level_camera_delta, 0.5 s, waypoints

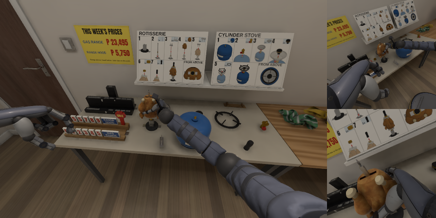R -77 491 589, -72 53 45, 53 1 85, 96, tips 15 -25 115, 21 119 116, 4 119 118, -13 119 114, -29 116 94. L -298 297 220, 39 91 -12, -31 1 -95, 43, tips 15 -17 124, 23 -76 125, 7 -76 125, -10 -40 66, -22 -39 59. Base. Head -10 41. Camera 670, 0 65 76, 100 0 0

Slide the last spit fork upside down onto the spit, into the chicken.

R514490492t500499499i500500500m500500500r500500500l500500500 L515517514500499500506t500504500i500496500m500496500r500500500l500500500 B500500500 E500500
